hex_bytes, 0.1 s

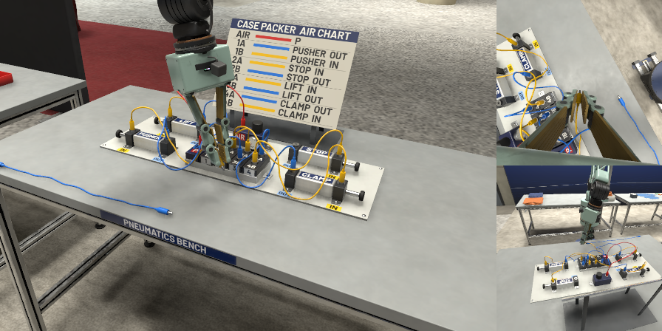R -55 444 835, 20 97 -12, -85 12 -51, 12. Camera 567, 1 49 87, 100 -3 0

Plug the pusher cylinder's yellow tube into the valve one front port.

7E07EB7DF7F8717865FFB
